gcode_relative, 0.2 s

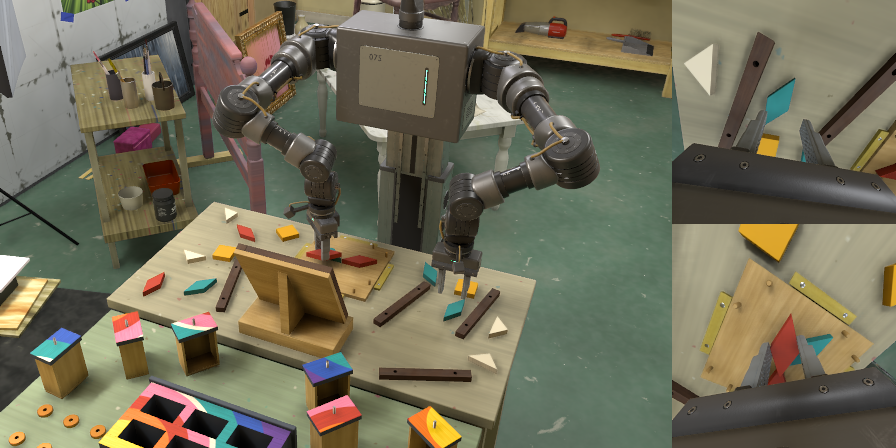R 399 -95 874, 0 0 -100, -70 -71 0, 36. L 426 272 881, 0 -1 -100, 4 -100 1, 47. Base. Camera 1756 539 1948, -76 -33 -55, -40 91 1

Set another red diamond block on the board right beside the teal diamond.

T1 G91 G1 X0.0 Y0.0 Z0.0 A0.0 B0.0 C0.0 S32.0
T2 G91 G1 X0.4 Y4.3 Z-11.1 A0.1 B0.2 C0.3 S46.9
